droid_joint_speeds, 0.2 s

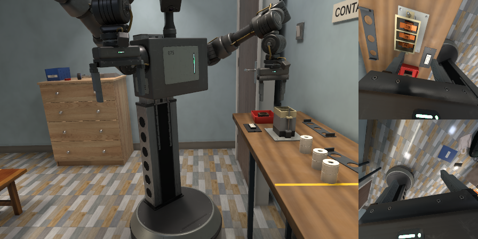R joints -23 136 20 106 -66 37 131, 448 -472 1064, 0 0 -100, 0 -100 0, 110. L joints 117 18 -112 102 -72 22 -51, 520 143 967, 1 0 -100, -68 -73 0, 68. Torso joints 660. Base. Camera 1037 -747 1160, -76 60 -27, 63 78 -5

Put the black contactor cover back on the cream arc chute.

[-0.01, 0.01, 0.00, -0.01, 0.00, 0.00, 0.00, 0.00, -0.04, 0.16, 0.19, 0.87, 0.06, -0.26, 0.74, 0.64, -0.001, 0.000, 0.000, 0.00]
